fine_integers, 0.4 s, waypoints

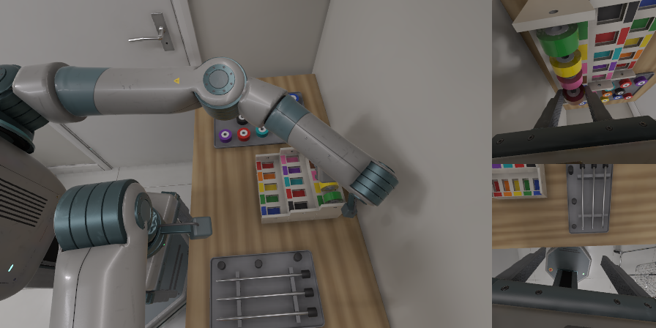R 442 -6 1061, 0 0 -100, 0 -100 0, 128. L 771 312 938, -12 63 -77, -98 -18 0, 49. Base. Camera 600 -58 1556, -8 47 -88, 99 11 -3
44230,-559,106096,31401,-7,-33,12800,77059,31222,93783,-19979,16631,7268,4866,0,0,0

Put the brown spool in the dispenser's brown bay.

44220,-494,106077,31404,-6,-16,12800,77288,31216,93184,-20049,16656,7298,4552,0,1,1
